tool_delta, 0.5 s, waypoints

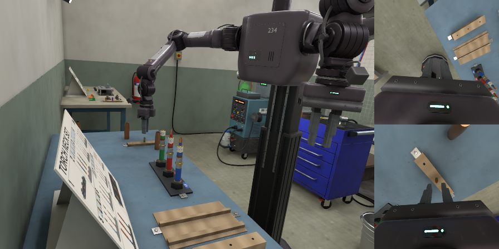R -183 359 1195, 0 100 0, 17 0 99, 24. L 299 148 512, 0 100 0, -98 0 22, 20. Base. Camera 434, 2 25 97, 100 -8 0

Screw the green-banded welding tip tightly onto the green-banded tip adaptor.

R501498543 L500500500 B500500500
